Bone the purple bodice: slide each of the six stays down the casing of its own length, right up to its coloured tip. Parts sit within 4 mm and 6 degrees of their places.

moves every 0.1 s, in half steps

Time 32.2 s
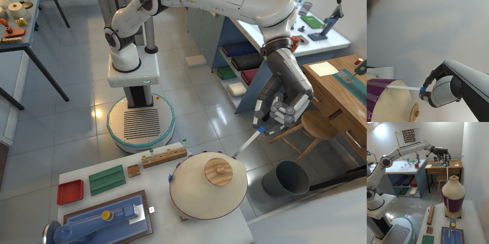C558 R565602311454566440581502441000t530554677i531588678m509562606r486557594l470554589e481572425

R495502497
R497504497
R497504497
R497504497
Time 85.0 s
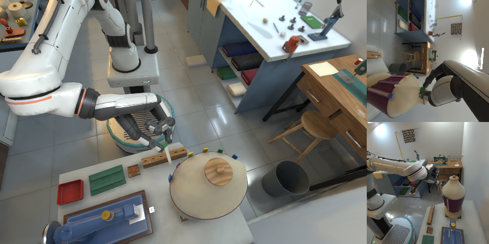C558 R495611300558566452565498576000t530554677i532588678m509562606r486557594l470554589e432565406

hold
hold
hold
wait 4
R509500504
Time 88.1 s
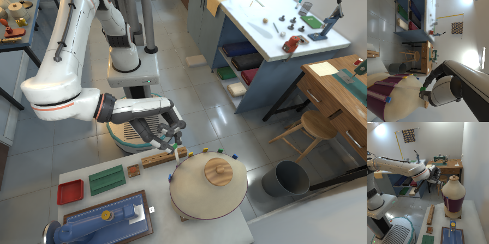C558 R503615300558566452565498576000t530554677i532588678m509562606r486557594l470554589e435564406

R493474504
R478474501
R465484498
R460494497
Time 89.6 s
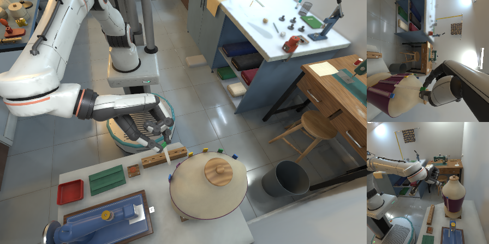C558 R495611300558566452565498576000t530554677i532588678m509562606r486557594l470554589e432565406

R525500511
R521500510
R514502509
R510500506
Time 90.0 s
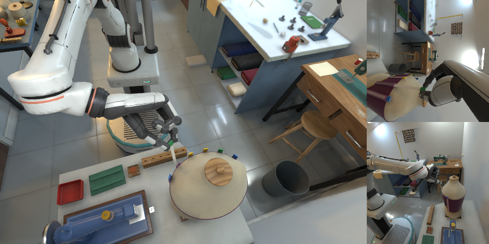C558 R500612301558566452565498576000t530554677i532588678m509562606r486557594l470554589e434564407

R507500503
R506502501
R504504501
R504504501
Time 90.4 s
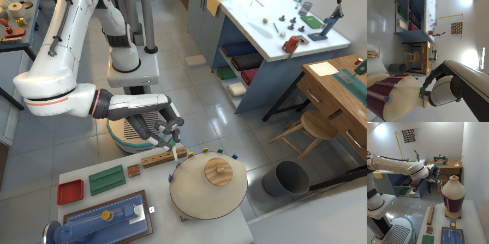C558 R501613301558566452565498576000t530554677i532588678m509562606r486557594l470554589e434564407

R504502501
R504502501
R504502501
R504504501
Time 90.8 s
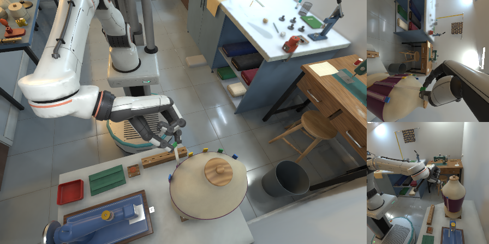C558 R503614301558566452565498576000t530554677i532588678m509562606r486557594l470554589e435564407

R500506502
R498506502
hold
hold
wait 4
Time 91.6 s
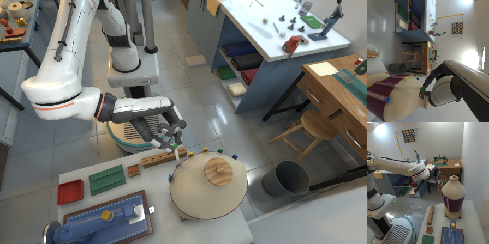C558 R503615301558566452565498576000t530554677i532588678m509562606r486557594l470554589e435564407

R497486503
R490474502
R478474501
R467486497
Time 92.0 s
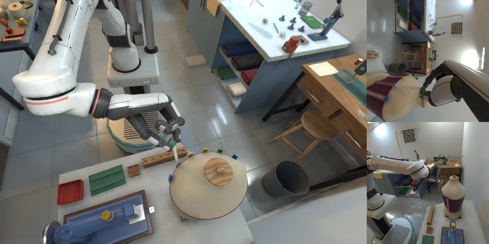C558 R501611301558566452565498576000t530554677i532588678m509562606r486557594l470554589e434564407

R462494494
R464498494
R479498499
hold
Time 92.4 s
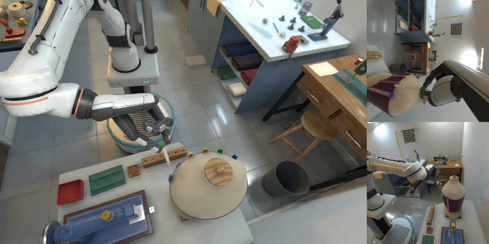C558 R494611299558566452565498576000t530554677i532588678m509562606r486557594l470554589e432565406

hold
hold
hold
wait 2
R509500504
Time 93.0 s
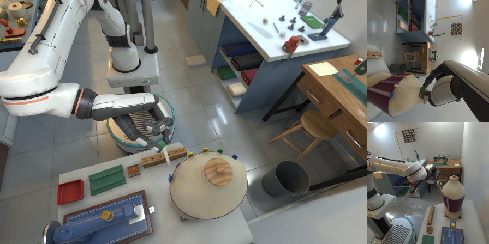C558 R494611299558566452565498576000t530554677i532588678m509562606r486557594l470554589e432565406

R520502508
R525502509
R520502508
R514502507
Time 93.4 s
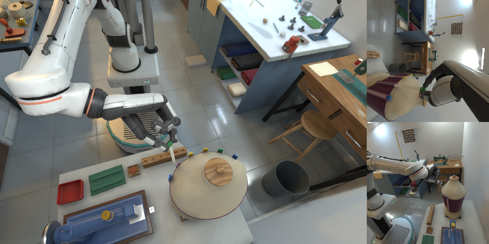C558 R499612301558566452565498576000t530554677i532588678m509562606r486557594l470554589e433564407

R510500506
R507500503
R506502501
R504504501
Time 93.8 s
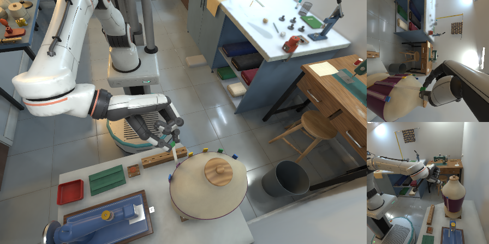C558 R501613301558566452565498576000t530554677i532588678m509562606r486557594l470554589e434564407

R504502501
R504502501
R504502501
R504504501
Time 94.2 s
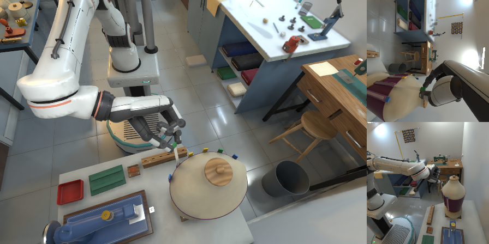C558 R502614301558566452565498576000t530554677i532588678m509562606r486557594l470554589e435564407

R502504502
R500506502
R497506503
hold
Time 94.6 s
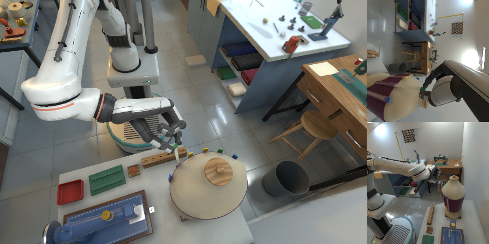C558 R503615301558566452565498576000t530554677i532588678m509562606r486557594l470554589e435564406

hold
hold
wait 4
R502514502500500502500
R506534501
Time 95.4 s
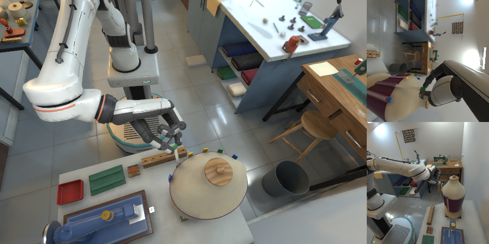C558 R503616301557567452565498576000t530554677i532588678m509562606r486557594l470554589e435565406

R510552500498500502500
R508560498498500502500
R506570499
R505574497
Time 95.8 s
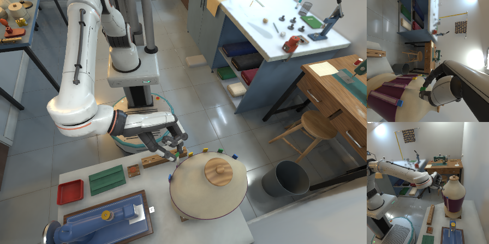C558 R505632300557567452565499576000t530554677i532588678m509562606r486557594l470554589e436566404

R506572499
R504566499
R502548500
R500530502
